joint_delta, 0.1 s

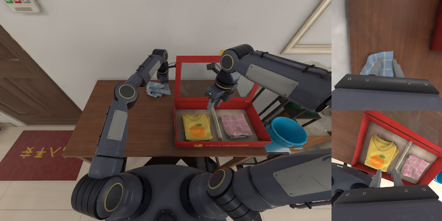R joints 38 10 59 104 -28 80 -2, 381 -209 218, 0 0 -100, 49 -87 0, 30. L joints -10 81 44 22 -53 88 -65, 672 -7 57, 0 -17 -98, -100 0 0, 30. Torso joints 426. Base. Head 0 54. Camera 46 -1 649, 58 0 -81, 0 -100 0

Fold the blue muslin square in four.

L503501499506500495503500 E500500
